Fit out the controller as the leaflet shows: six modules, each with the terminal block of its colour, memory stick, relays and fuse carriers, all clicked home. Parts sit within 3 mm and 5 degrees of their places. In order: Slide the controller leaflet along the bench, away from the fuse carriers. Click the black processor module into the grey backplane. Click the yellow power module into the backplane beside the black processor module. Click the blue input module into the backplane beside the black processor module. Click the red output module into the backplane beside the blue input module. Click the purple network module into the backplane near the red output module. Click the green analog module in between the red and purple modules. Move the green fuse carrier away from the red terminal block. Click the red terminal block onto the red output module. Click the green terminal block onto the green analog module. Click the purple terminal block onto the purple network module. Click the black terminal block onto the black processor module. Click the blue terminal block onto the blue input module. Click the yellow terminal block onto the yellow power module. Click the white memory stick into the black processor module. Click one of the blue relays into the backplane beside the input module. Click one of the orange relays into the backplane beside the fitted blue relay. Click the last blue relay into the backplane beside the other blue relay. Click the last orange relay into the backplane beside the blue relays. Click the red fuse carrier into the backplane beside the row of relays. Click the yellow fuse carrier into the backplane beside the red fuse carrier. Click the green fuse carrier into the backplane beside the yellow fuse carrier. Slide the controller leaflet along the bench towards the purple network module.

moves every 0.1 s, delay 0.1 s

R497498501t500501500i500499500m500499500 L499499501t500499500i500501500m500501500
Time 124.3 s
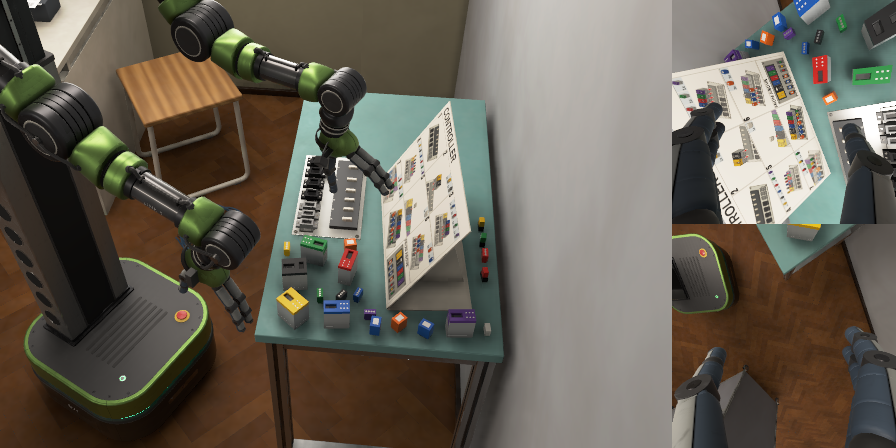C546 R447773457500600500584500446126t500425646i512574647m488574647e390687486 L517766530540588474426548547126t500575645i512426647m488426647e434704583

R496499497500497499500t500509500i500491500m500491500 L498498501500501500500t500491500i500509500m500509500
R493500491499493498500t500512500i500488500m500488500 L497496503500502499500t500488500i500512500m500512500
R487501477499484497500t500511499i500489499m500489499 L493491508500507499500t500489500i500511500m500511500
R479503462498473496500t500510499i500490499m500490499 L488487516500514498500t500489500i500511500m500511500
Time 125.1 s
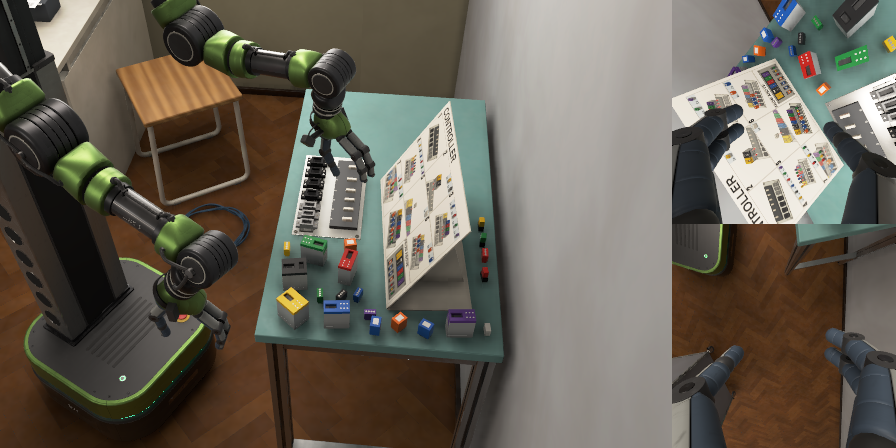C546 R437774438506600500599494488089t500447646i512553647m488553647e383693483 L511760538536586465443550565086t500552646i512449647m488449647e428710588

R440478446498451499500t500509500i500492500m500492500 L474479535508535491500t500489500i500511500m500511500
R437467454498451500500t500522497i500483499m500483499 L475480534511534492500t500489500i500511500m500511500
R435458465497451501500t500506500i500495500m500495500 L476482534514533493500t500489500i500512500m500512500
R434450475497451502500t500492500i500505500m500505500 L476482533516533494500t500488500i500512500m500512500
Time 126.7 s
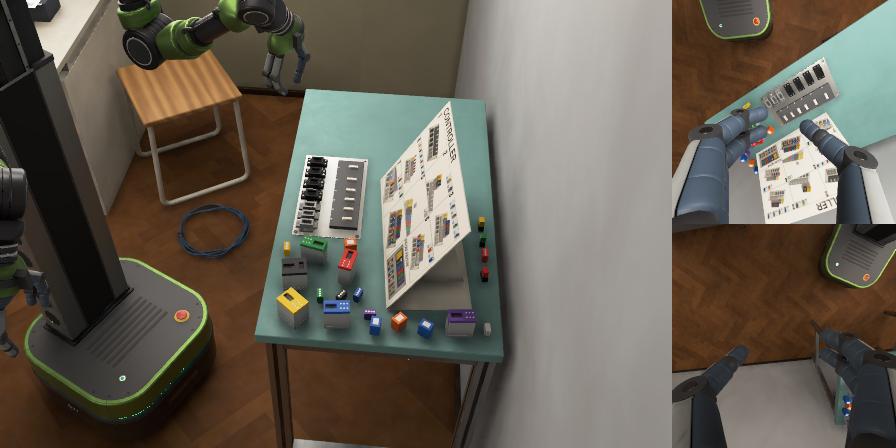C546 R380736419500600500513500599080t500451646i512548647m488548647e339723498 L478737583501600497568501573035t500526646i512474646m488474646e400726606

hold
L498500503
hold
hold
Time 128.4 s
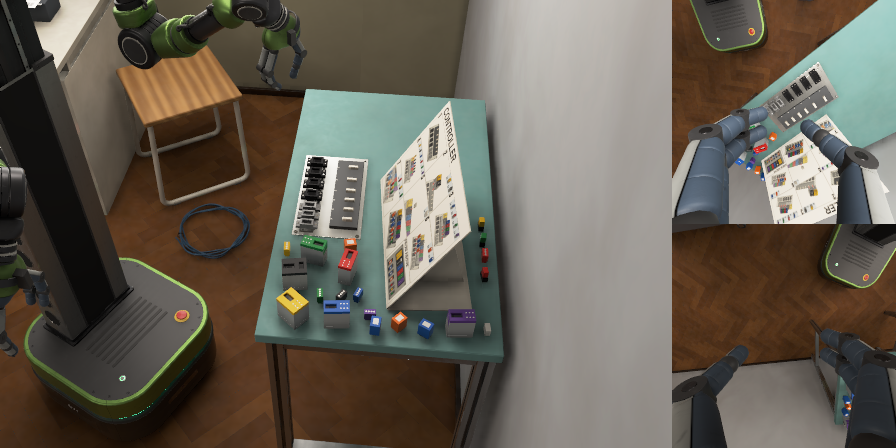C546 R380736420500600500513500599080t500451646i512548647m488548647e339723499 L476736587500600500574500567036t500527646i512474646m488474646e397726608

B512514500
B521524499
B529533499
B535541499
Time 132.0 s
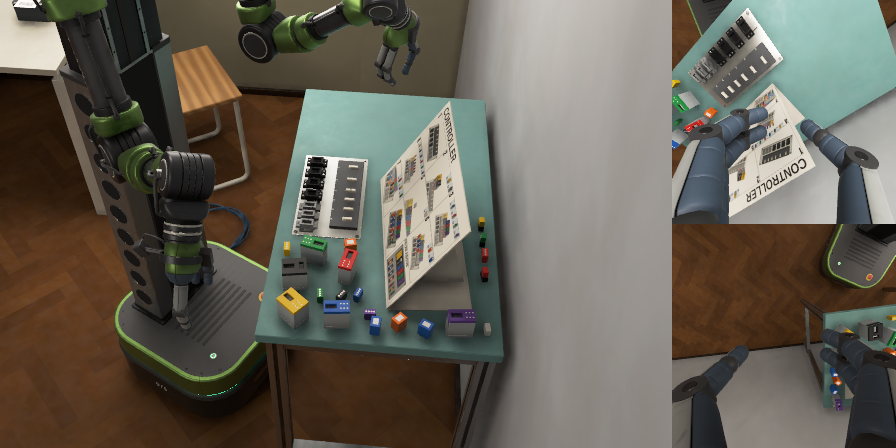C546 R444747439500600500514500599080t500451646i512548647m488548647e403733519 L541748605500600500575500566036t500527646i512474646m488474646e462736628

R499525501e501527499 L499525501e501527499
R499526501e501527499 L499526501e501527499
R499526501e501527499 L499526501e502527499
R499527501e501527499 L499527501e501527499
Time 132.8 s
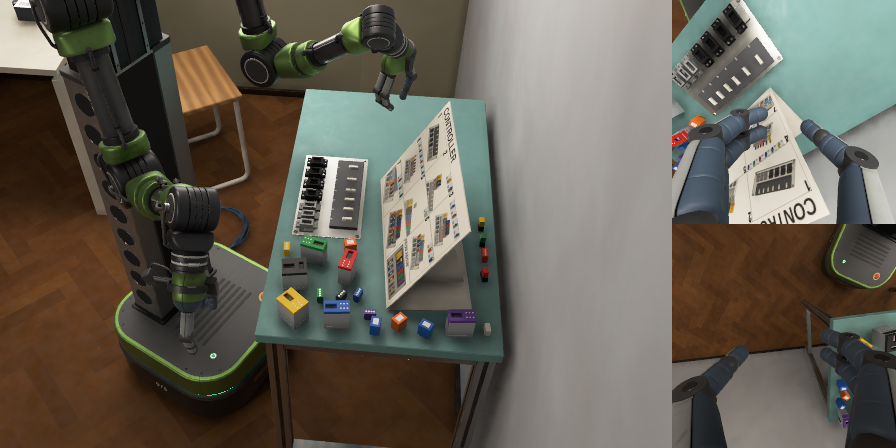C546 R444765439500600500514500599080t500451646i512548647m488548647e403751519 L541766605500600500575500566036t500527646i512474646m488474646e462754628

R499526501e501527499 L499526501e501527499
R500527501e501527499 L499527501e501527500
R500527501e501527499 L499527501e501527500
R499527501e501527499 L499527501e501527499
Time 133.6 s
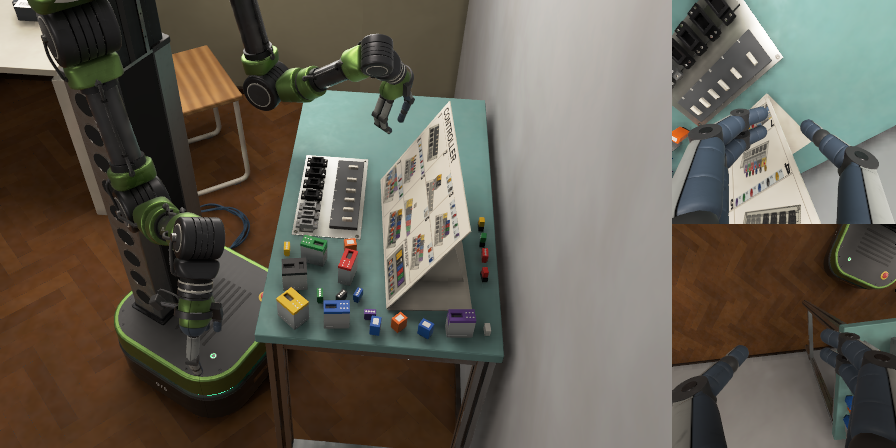C546 R444783439500600500514500599080t500451646i512548647m488548647e403769519 L541783605500600500575500566036t500527646i512474646m488474646e462772628

hold
R500502500
hold
hold
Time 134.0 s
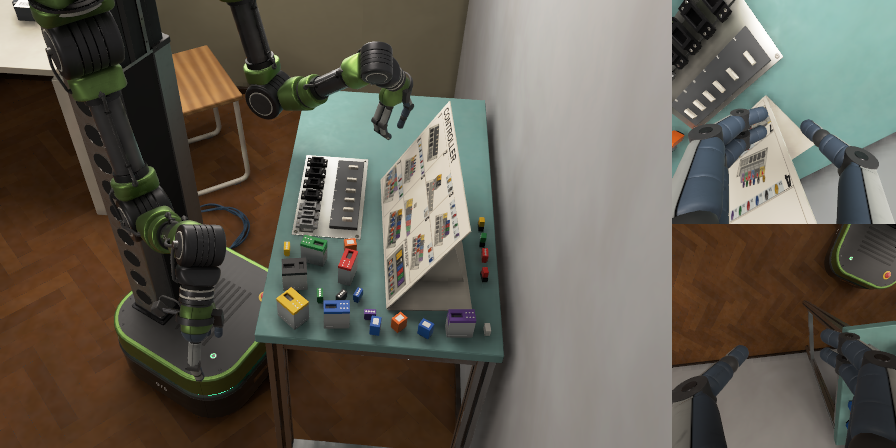C546 R444787439500600500514500599080t500451646i512548647m488548647e403774518 L541787605500600500575500566036t500527646i512474646m488474646e463777627

R499500501 L500493501498500500500
L502485501494501499500
L505477502484502497500
L509476504473503495500
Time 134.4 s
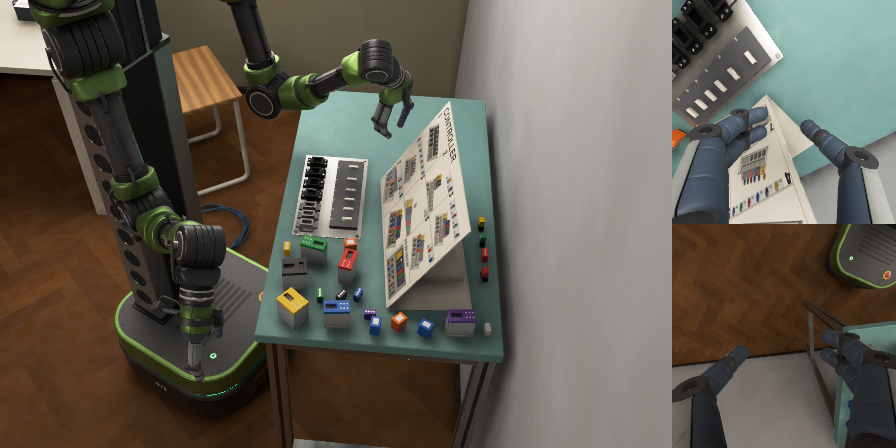C546 R444787439500600500514500599080t500451646i512548647m488548647e403774518 L541785605500600498575501566036t500527646i512474646m488474646e464777627

L512481505463504493500
L514488506458505492500
L515495505455505492500
L516499504453505493500
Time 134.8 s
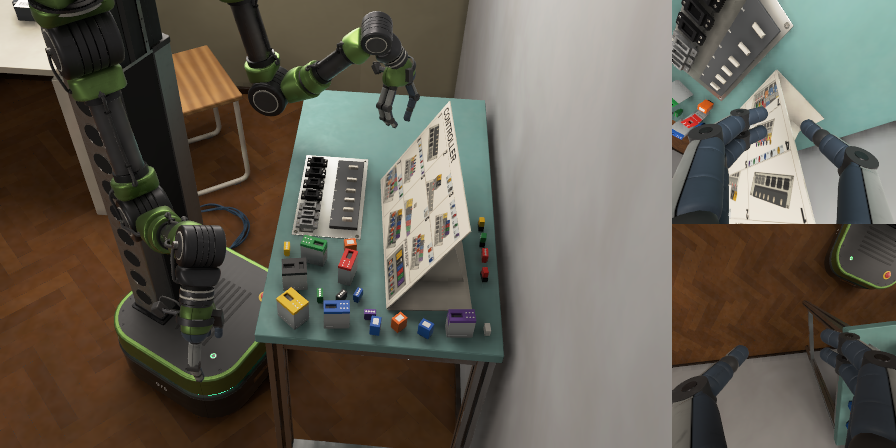C546 R444787439500600500514500599080t500451646i512548647m488548647e403774518 L545779605505593464578519559036t500527646i512474646m488474646e463778632

L515503504453505494500
L515506503455505495500
L514508503458504495500
L513510503461503496500
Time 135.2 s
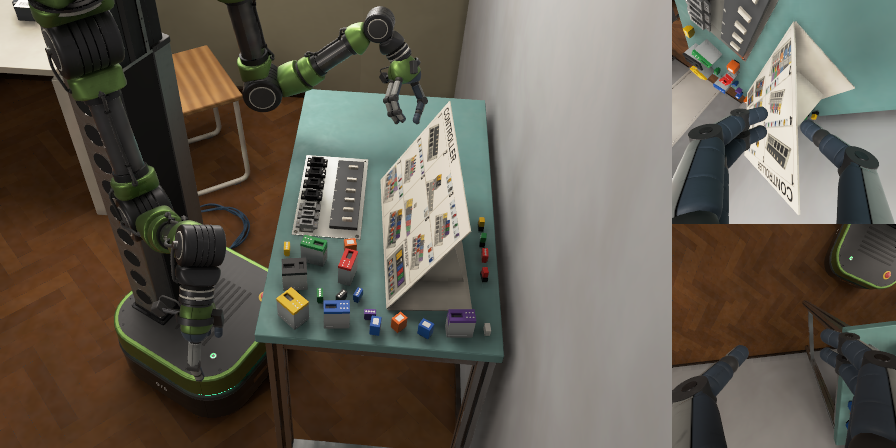C546 R444787439500600500514500599080t500451646i512548647m488548647e403774518 L550779605506563422583540539036t500527646i512474646m488474646e457779637

L512511503463503497500
L511512502466503498500
L511512502469502498500
L509512501473502498500
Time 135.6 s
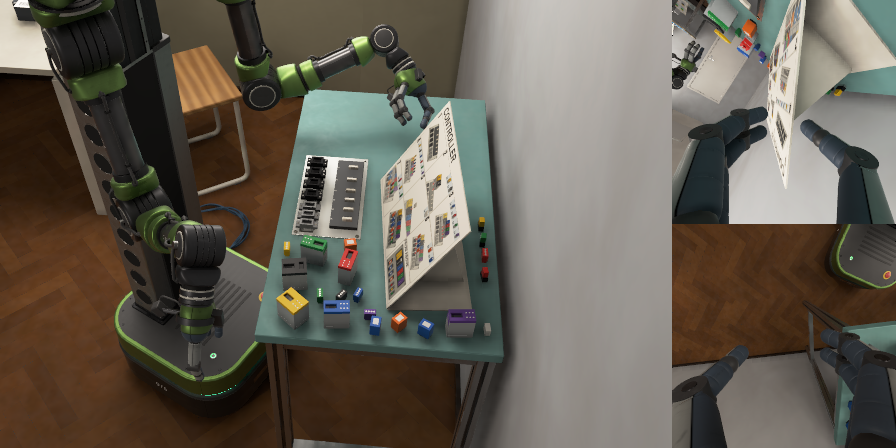C546 R444787439500600500514500599080t500451646i512548647m488548647e403774518 L555782605504524403586549516036t500527646i512474646m488474646e455779638

L507511501479501499500
L504508501486501499500
L502505501
L500503501497500500500
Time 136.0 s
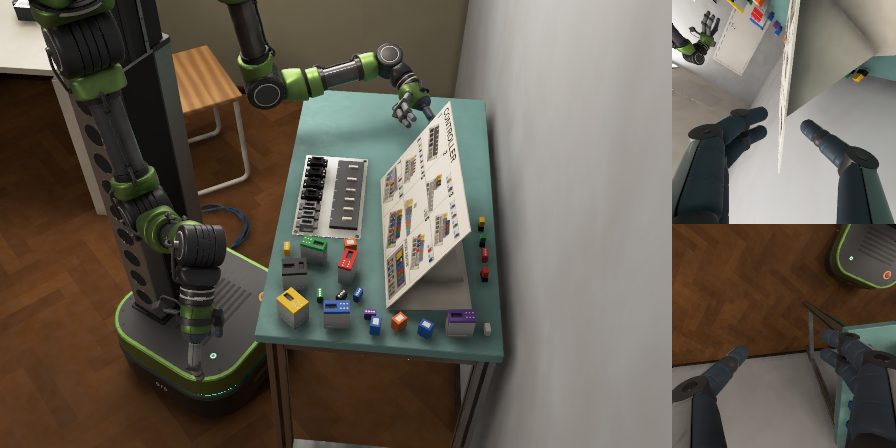C546 R444787439500600500514500599080t500451646i512548647m488548647e403774518 L558785605502498400586550501036t500527646i512474646m488474646e458778639

L499501500
hold
hold
hold
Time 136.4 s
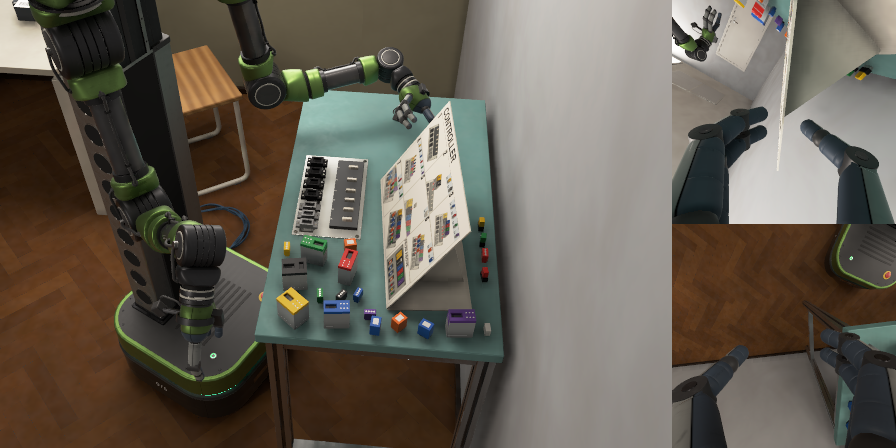C546 R444787439500600500514500599080t500451646i512548647m488548647e403774518 L558785605502496400586550500036t500527646i512474646m488474646e458778639

L499499493t500495499i500504500m500504500
L499499485t500494499
L499499477t500495500i500504500m500504500
L499499473t500496500i500504500m500504500
L499498475t500496500i500504500m500504500
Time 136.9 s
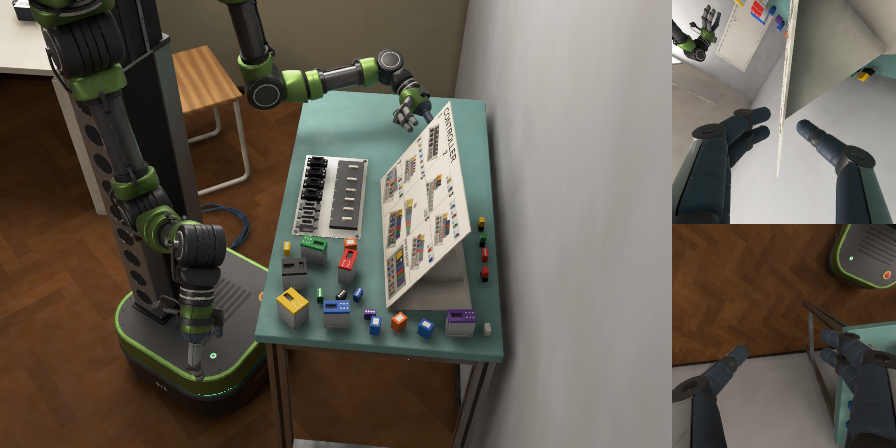C546 R444787439500600500514500599080t500451646i512548647m488548647e403774518 L558785602502496400586550499027t500522645i512477646m488477646e457779638

L500498478t500495500i500504500m500504500
L499499485t500496500i500504500m500504500
L499499491t500496500i500504500m500504500
Lt500496500i500504500m500504500
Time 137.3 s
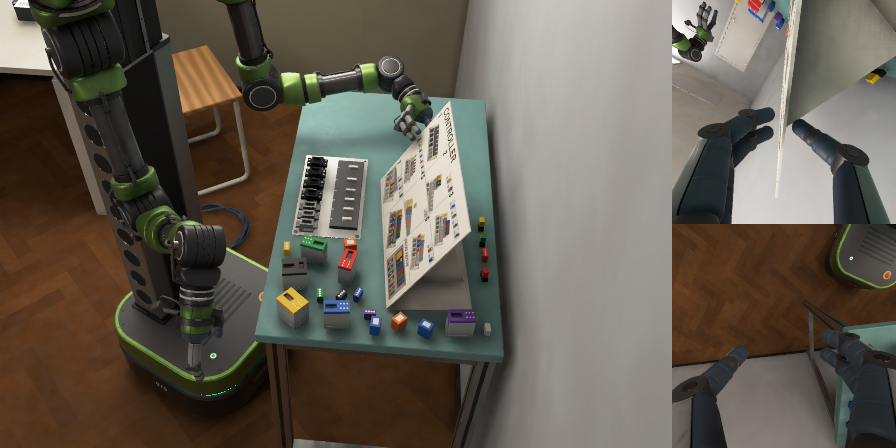C546 R444787439500600500514500599080t500451646i512548647m488548647e403774518 L558785594502496400586550500018t500517645i512482646m488482646e456779637

Lt500496500i500504500m500504500
Lt500496500i500504500m500504500
Lt500496500i500504500m500504500
Lt500496500i500505500m500505500
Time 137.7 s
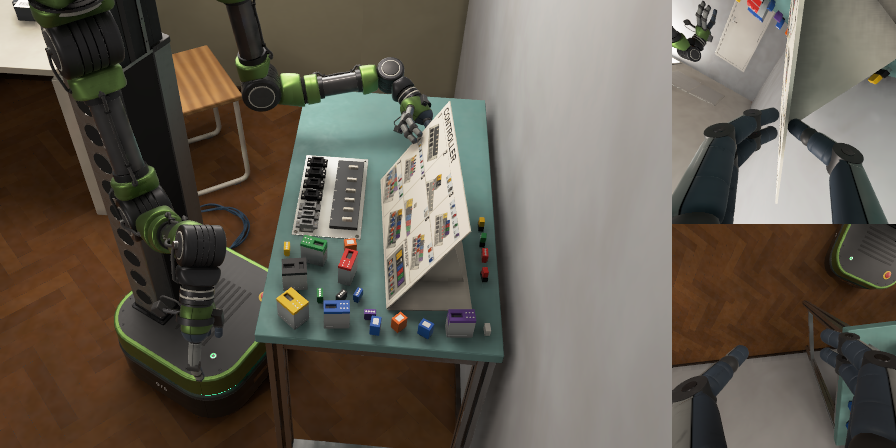C546 R444787439500600500514500599080t500451646i512548647m488548647e403774518 L558785593502496400586550500009t500512645i512487646m488487646e456779637

Lt500496500i500505500m500505500
Lt500501500i500505500m500505500
Lt500501500i500505500m500505500
Lt500496499i500502499m500502499
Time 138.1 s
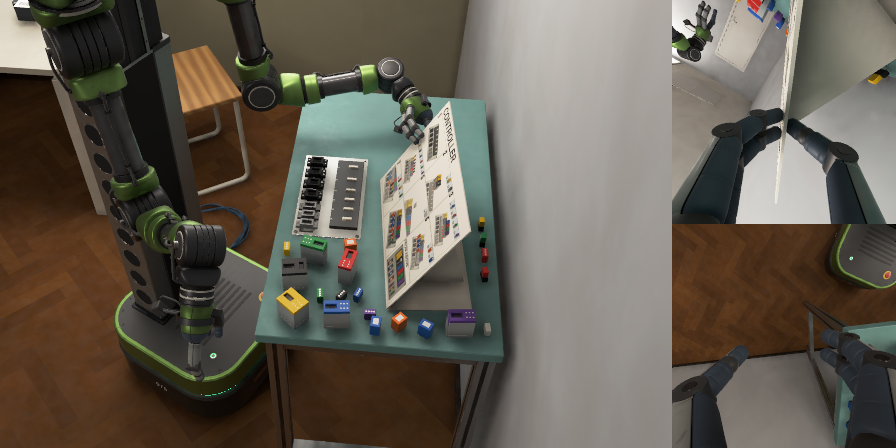C546 R444787439500600500514500599080t500451646i512548647m488548647e403774518 L558785593502496400586550500001t500510646i512492647m488492647e456779637

L500500500t500490496i500504497m500504497
L500500500t500486494i500507496m500507496
Lt500487494i500508496m500508496
Li500509496m500509496
Lt500489495
L499499502
L499499504
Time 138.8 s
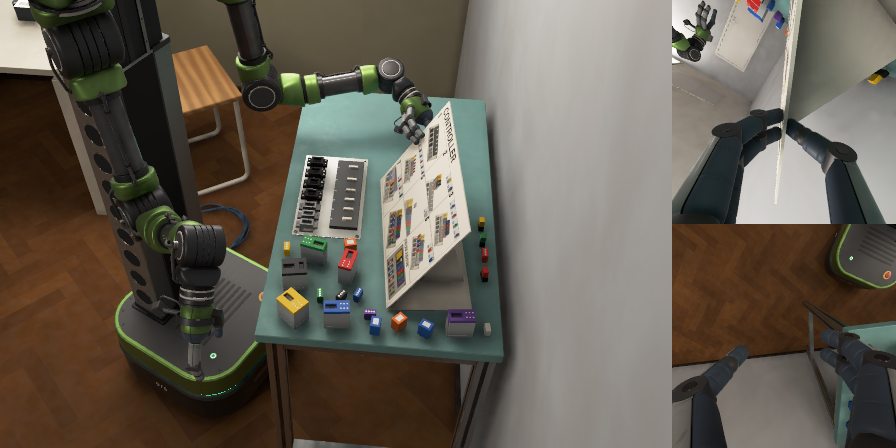C546 R444787439500600500514500599080t500451646i512548647m488548647e403774518 L558785593502496400586550500000t500507645i512492646m488492646e456779637

L499499506
L499499509
L499499512
L499499516
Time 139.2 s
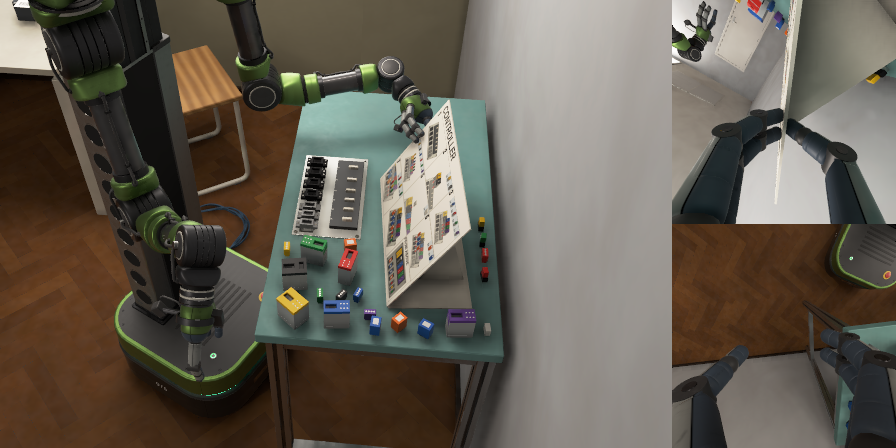C546 R444787439500600500514500599080t500451646i512548647m488548647e403774518 L558785595502496400586550500000t500507645i512492646m488492646e456779637

L499499519
L499499523
L499499525
L500499528
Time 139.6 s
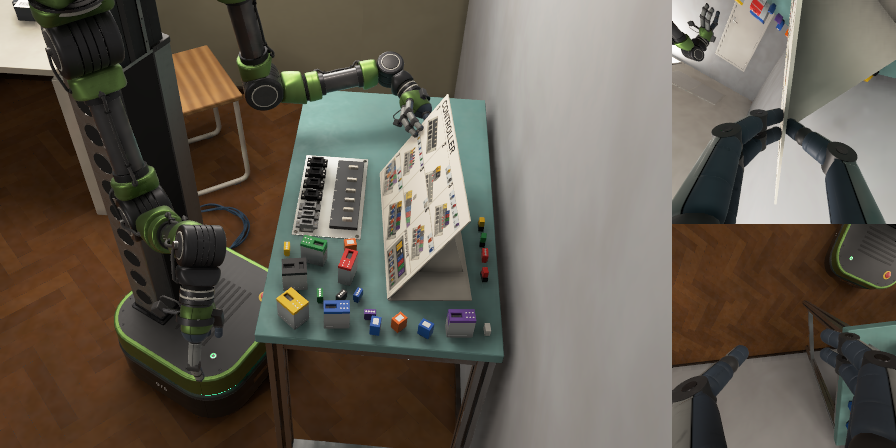C546 R444787439500600500514500599080t500451646i512548647m488548647e403774518 L558785601502496400586550500000t500507645i512492646m488492646e457779638

L499499530
L499499533
L499499535
L499499537
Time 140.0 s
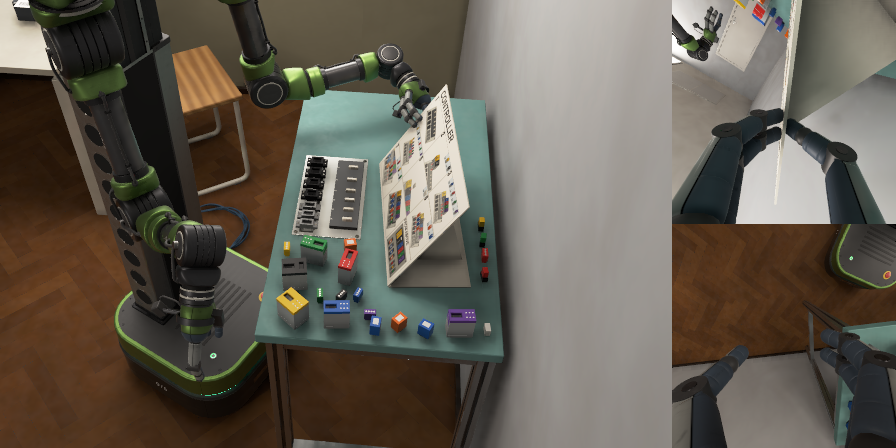C546 R444787439500600500514500599080t500451646i512548647m488548647e403774518 L558785611502496400586550500000t500507645i512492646m488492646e459778640

L499499538
L499500539
L499499540
L499499541
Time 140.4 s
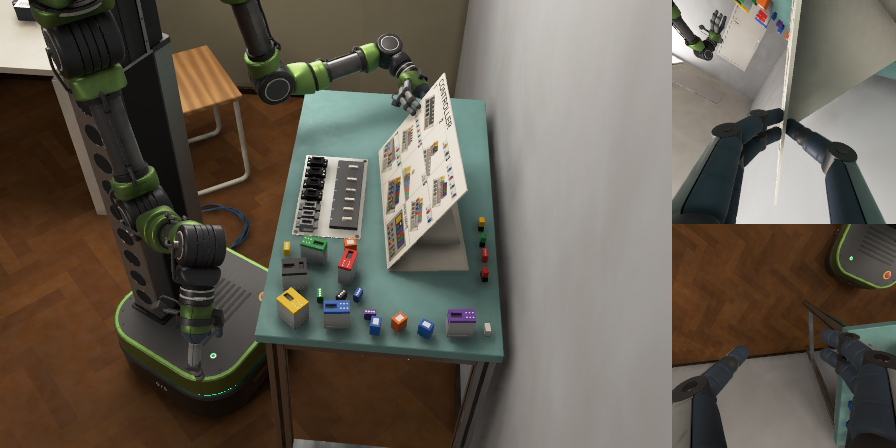C546 R444787439500600500514500599080t500451646i512548647m488548647e403774518 L558785623502495400586550500000t500507645i512492646m488492646e462778643

L499499541
L499499541
L499500541
L499499541
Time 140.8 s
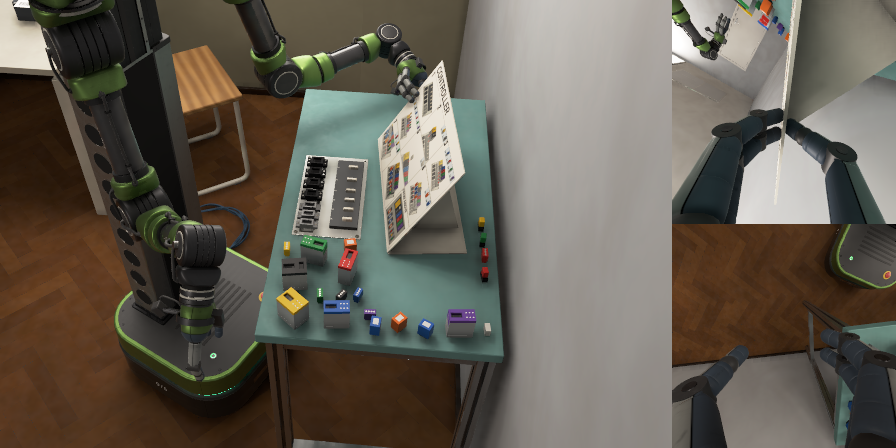C546 R444787439500600500514500599080t500451646i512548647m488548647e403774518 L558785636502495400586550500000t500507645i512492646m488492646e467776648

L499499540
L499499538
L499499537
L499499535
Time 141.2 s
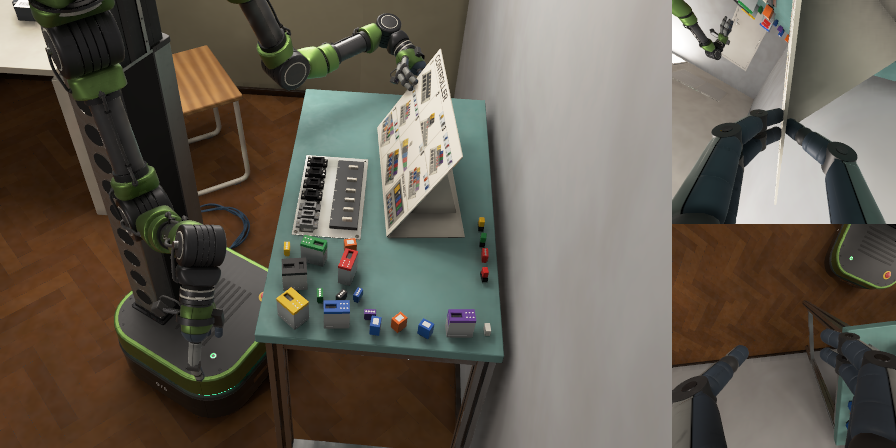C546 R444787439500600500514500599080t500451646i512548647m488548647e403774518 L558785649502495400586550499000t500507645i512492646m488492646e471774654

L499499533
L499499531
L499499528
L499499525
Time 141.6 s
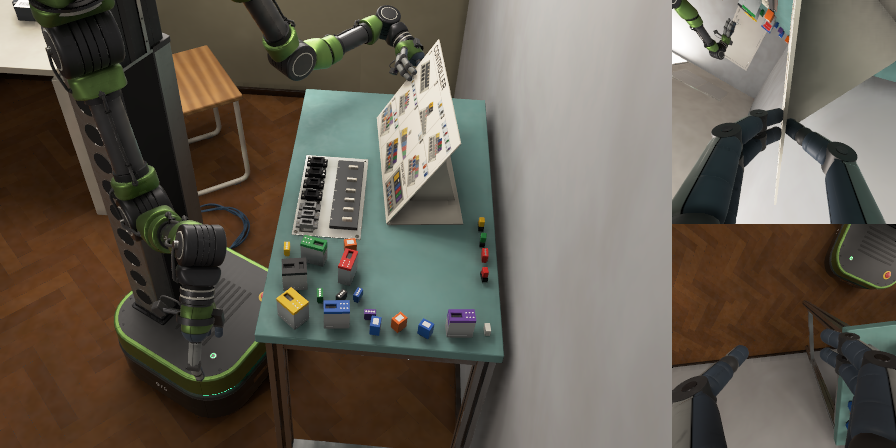C546 R444787439500600500514500599080t500451646i512548647m488548647e403774518 L558785660502495400586550499000t500507645i512492646m488492646e475771660

L499499522
L498499519
L498499516
L499499513
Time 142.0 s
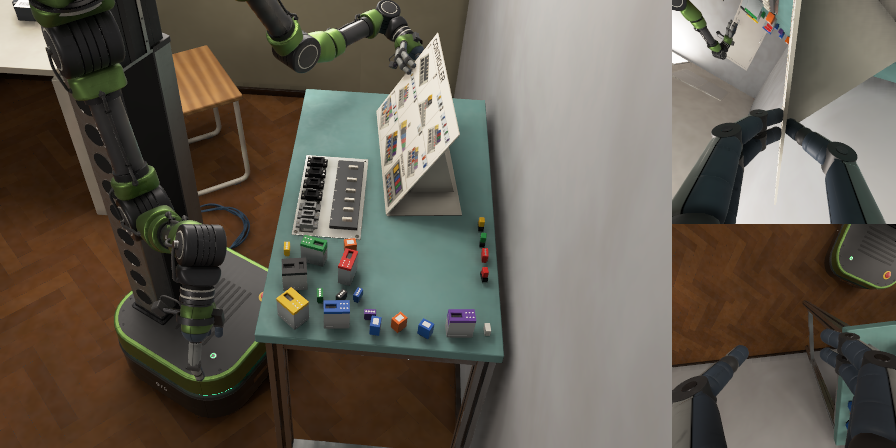C546 R444787439500600500514500599080t500451646i512548647m488548647e403774518 L558785667502495400586550499000t500507645i512492646m488492646e478769665

L499499510
L499499506
hold
hold
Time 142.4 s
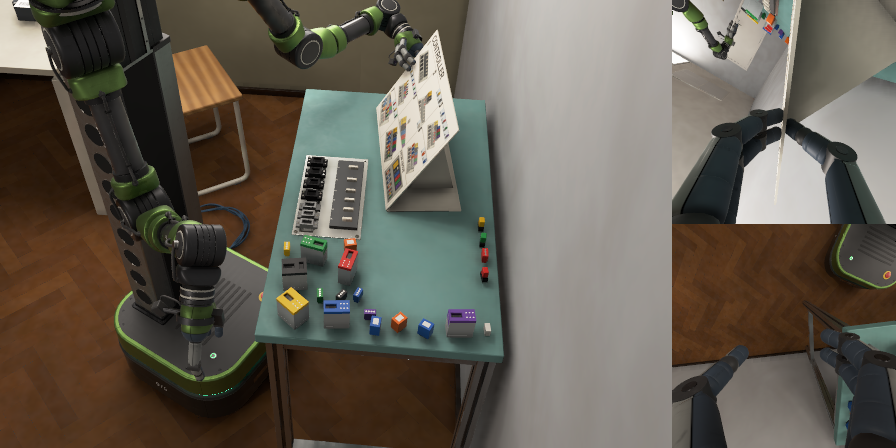C546 R444787439500600500514500599080t500451646i512548647m488548647e403774518 L558785670502495400586550499000t500507645i512492646m488492646e480767667

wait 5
Lt500495498i500505498m500505498
Lt500500501i500501500m500501500
Lt500502500i500498500m500498500
Lt500502500i500497500m500497500
Lt500503499i500496499m500496499
Lt500509500i500492500m500492500
Lt500517500i500484500m500484500
Lt500516501i500485501m500485501
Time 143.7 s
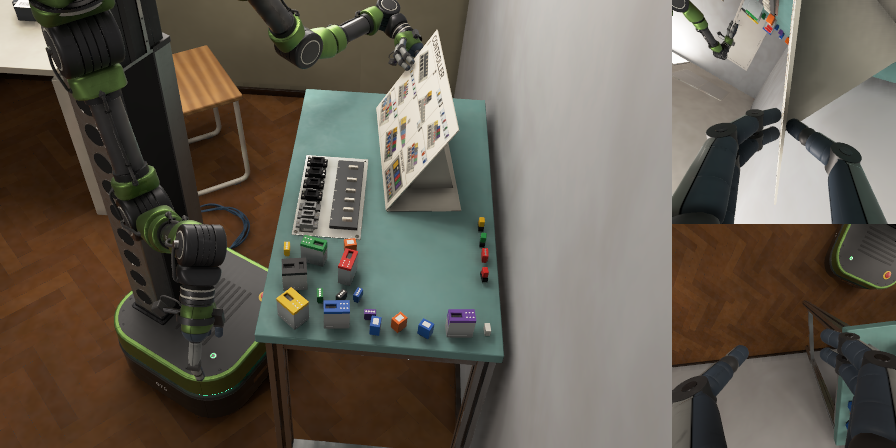C546 R444787439500600500514500599080t500451646i512548647m488548647e403774518 L558785670502496400586550500008t500513645i512487646m488487646e480767668

Lt500511500
hold
hold
hold
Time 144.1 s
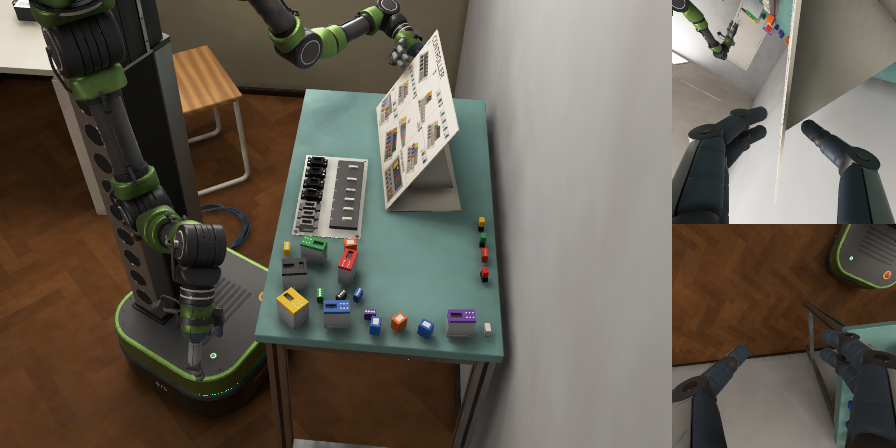C546 R444787439500600500514500599080t500451646i512548647m488548647e403774518 L558785670502496400586550500039t500529645i512473647m488473647e480767668

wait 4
L498499503
L498499507
L498499514
L499500521
L499500526
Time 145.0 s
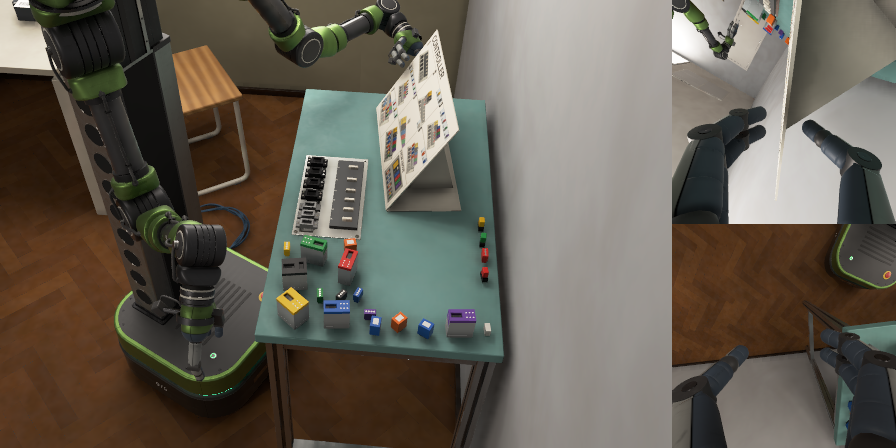C546 R444787439500600500514500599080t500451646i512548647m488548647e403774518 L558785672502495400586550499039t500529645i512473647m488473647e480767669

L499500527
L498499522
L498499516
hold
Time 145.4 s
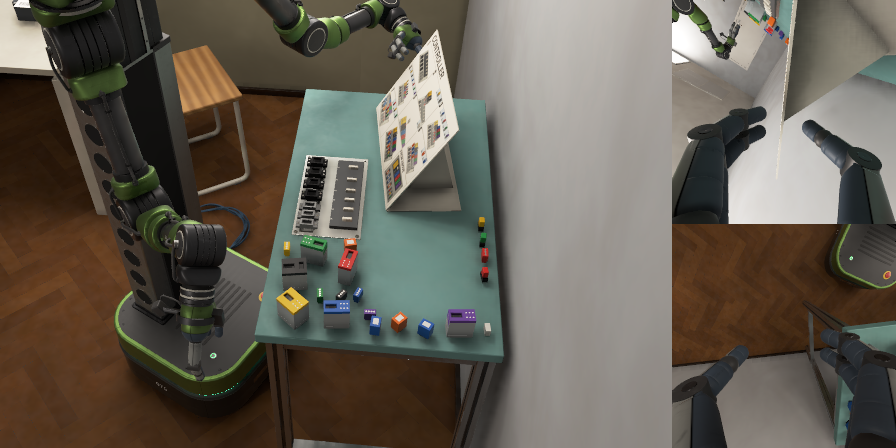C546 R444787439500600500514500599080t500451646i512548647m488548647e403774518 L558785680502495400586550499039t500529645i512473647m488473647e483762675

L499499504
hold
hold
hold
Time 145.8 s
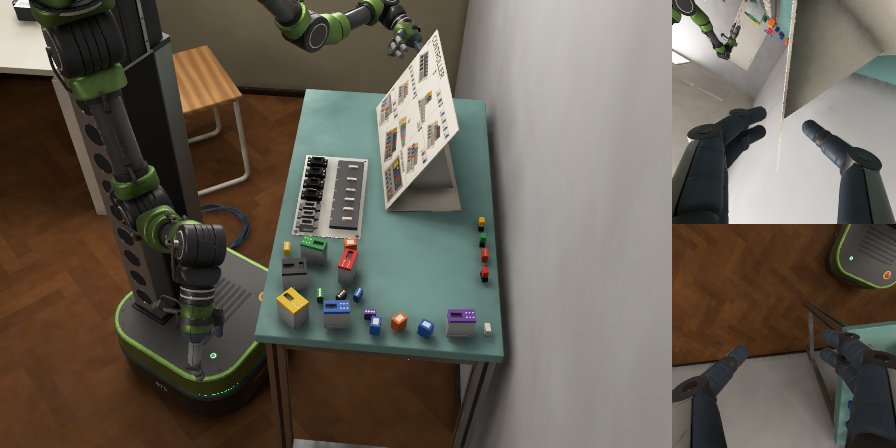C546 R444787439500600500514500599080t500451646i512548647m488548647e403774518 L558785683502495400586550499039t500529645i512473647m488473647e484761677

L494495501500500498500t500504500i500496500m500496500
L488490502501499495500t500512500i500487500m500487500
L478483502501499491500t500518500i500481500m500481500
L469477501502500487500
L463473492504503485500
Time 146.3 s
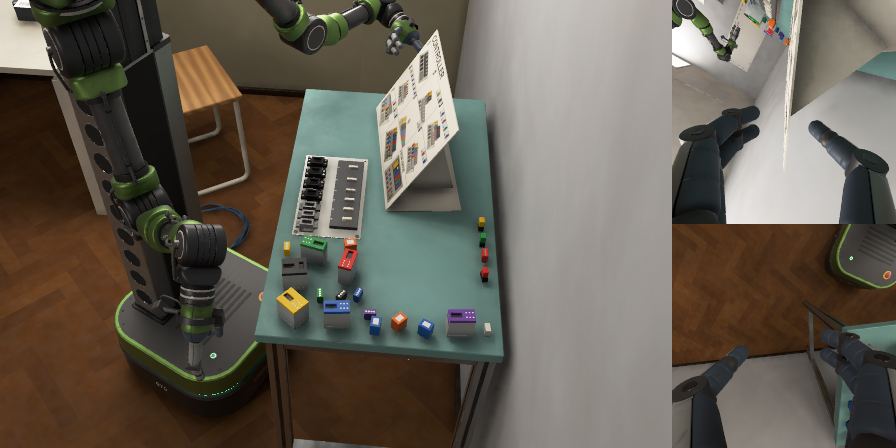C546 R444787439500600500514500599080t500451646i512548647m488548647e403774518 L556783683503496400588547501060t500540646i512462647m488462647e482763676

L460471482506506484500
L460472464508510484500
L461474447510514485500
L465479432512519487500
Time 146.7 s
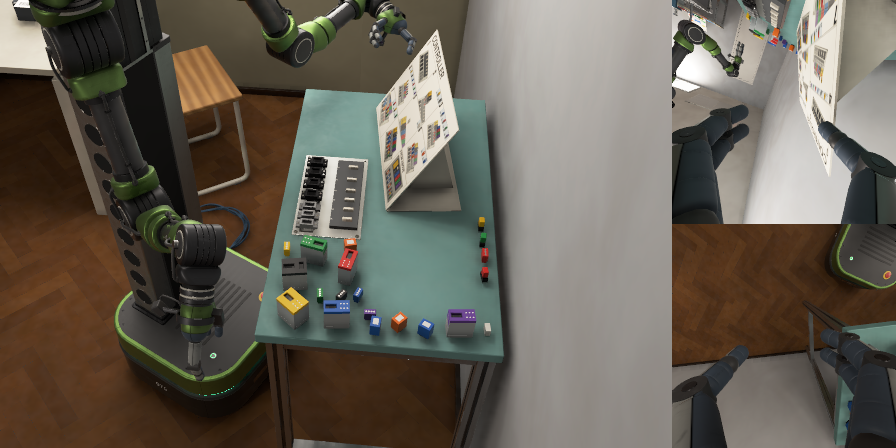C546 R444787439500600500514500599080t500451646i512548647m488548647e403774518 L543775679498502400595531499077t500547645i512453647m488453647e473769669

L470485422514522490500
L476491418515524494500
L480496415515524497500
L482500415516524499500
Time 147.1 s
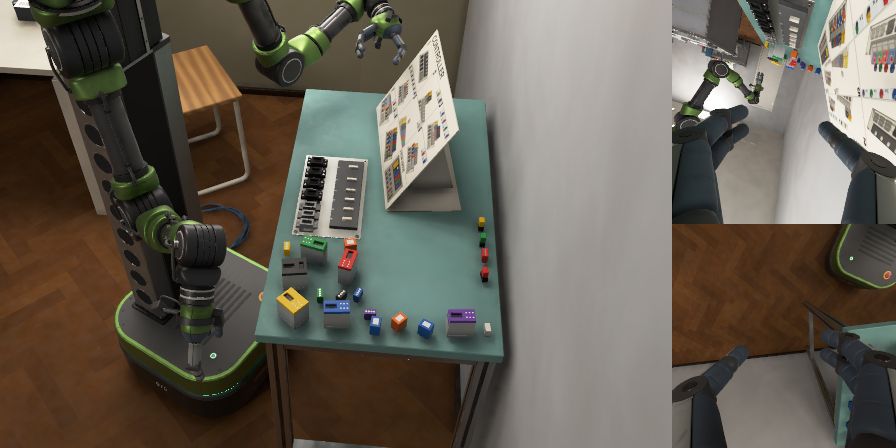C546 R444787439500600500514500599080t500451646i512548647m488548647e403774518 L533770656477519404596520481077t500548645i512453647m488453647e467775655

L482503414516524501500
L481505414518522503500
L480507414519521505500
L478509415520518505500
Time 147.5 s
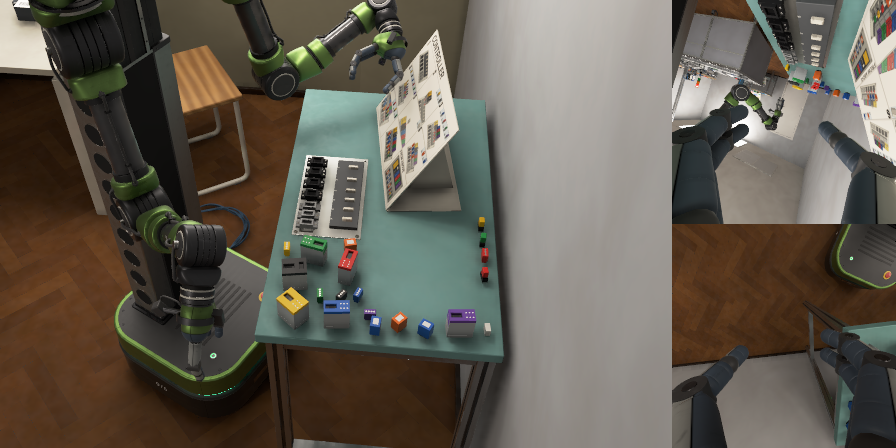C546 R444787439500600500514500599080t500451646i512548647m488548647e403774518 L526770628453536419588526460077t500548645i512453647m488453647e465777645

L477511415522516505500
L475514416523513505500
L474515417525510504500
L472517418525507503500
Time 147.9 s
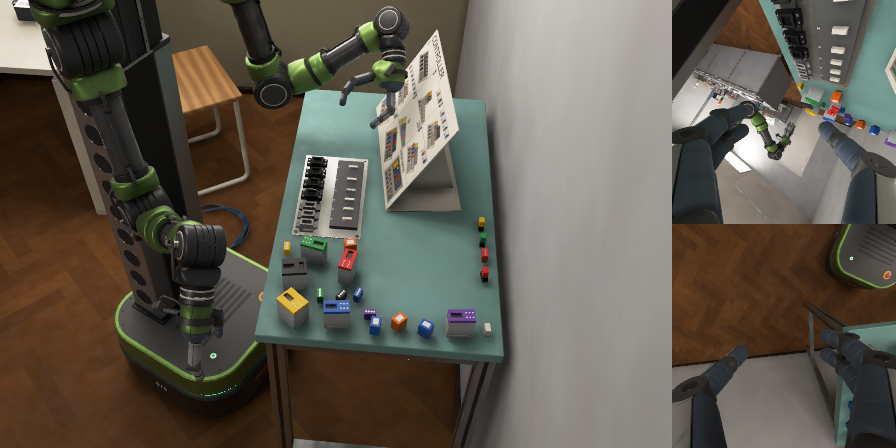C546 R444787439500600500514500599080t500451646i512548647m488548647e403774518 L519774601437549440577542452077t500548645i512453647m488453647e463778637

L471518418526503500500
L471520419526500498500
L471521419527496495500
L471523419526493491500
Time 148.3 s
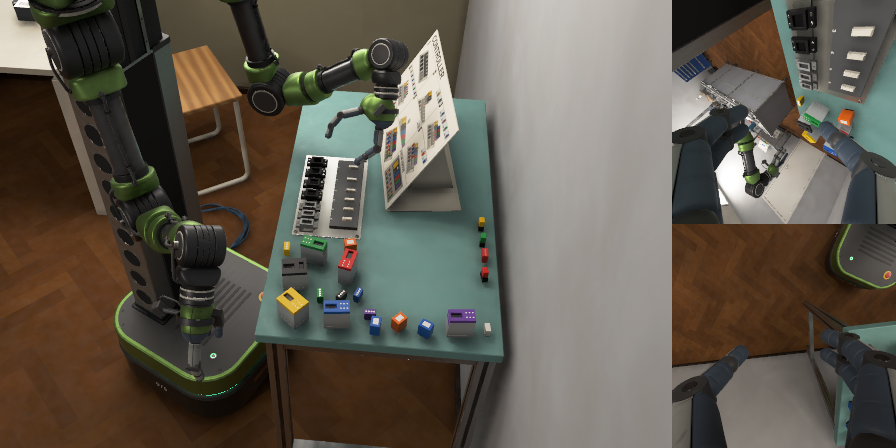C546 R444787439500600500514500599080t500451646i512548647m488548647e403774518 L511780579432561459573555460077t500548645i512453647m488453647e463778630

L470525420525491488500
L470525421523489483500
L469526422521488479500
L467525422519488474500
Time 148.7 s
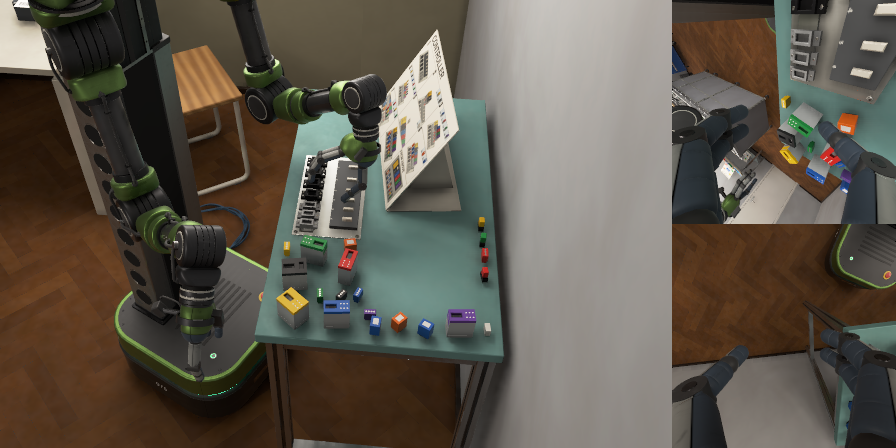C546 R444787439500600500514500599080t500451646i512548647m488548647e403774518 L500789550443579477582555485077t500548645i512453647m488453647e463776619

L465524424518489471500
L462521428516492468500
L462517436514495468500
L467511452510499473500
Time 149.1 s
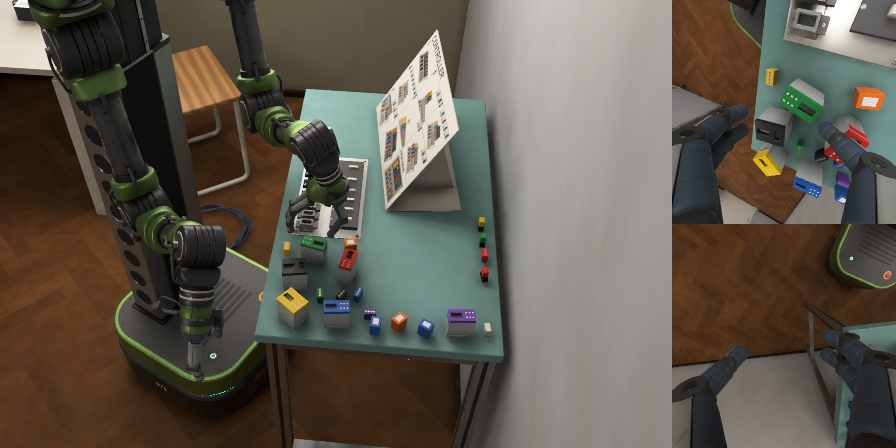C546 R444787439500600500514500599080t500451646i512548647m488548647e403774518 L490798525472596491596529506077t500548645i512453647m488453647e459773603

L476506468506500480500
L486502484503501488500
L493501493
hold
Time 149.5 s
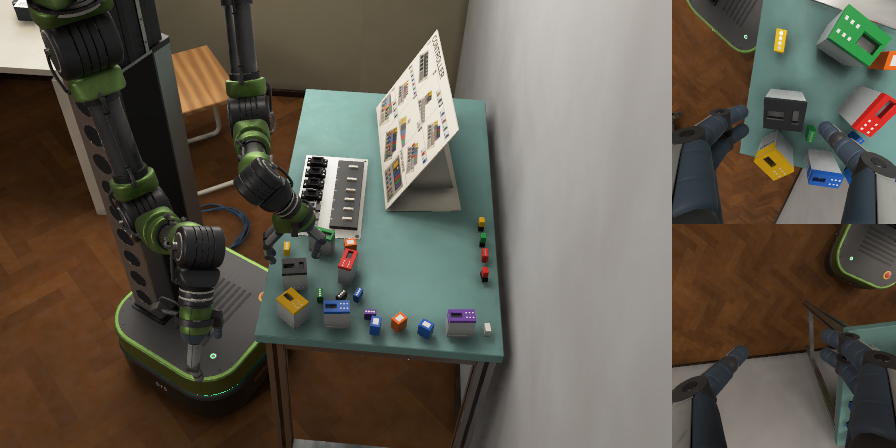C546 R443787439500600500514500599080t500451646i512548647m488548647e403774518 L482801512497600500600503508077t500548645i512453647m488453647e453768593

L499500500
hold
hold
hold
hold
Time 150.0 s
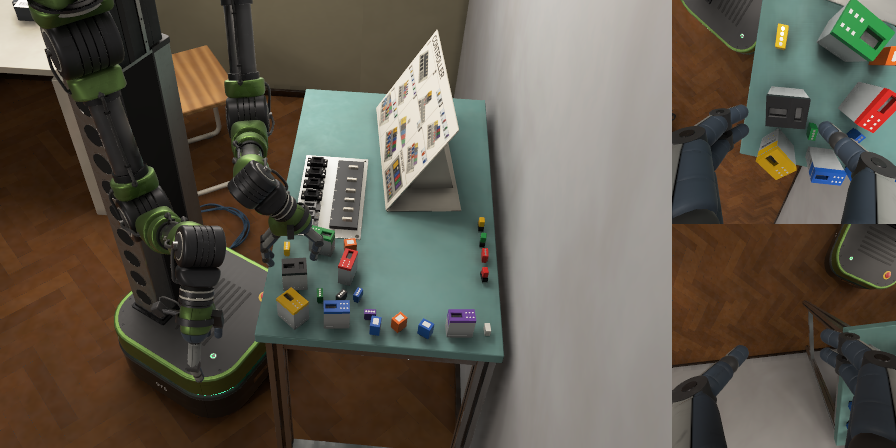C546 R444787439500600500514500599080t500451646i512548647m488548647e403774518 L481801511500600500600500507077t500548645i512453647m488453647e452768592

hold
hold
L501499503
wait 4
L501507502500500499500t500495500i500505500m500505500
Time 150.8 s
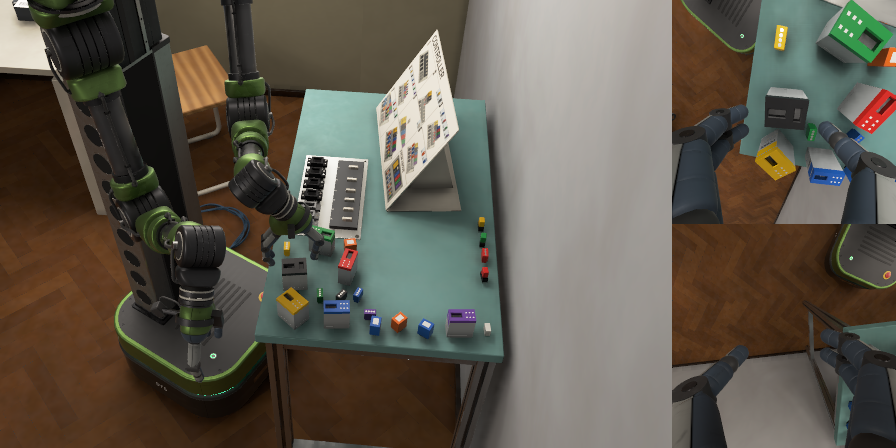C546 R444787439500600500514500599080t500451646i512548647m488548647e403774518 L481801511500600500600500508077t500548645i512453647m488453647e452768592

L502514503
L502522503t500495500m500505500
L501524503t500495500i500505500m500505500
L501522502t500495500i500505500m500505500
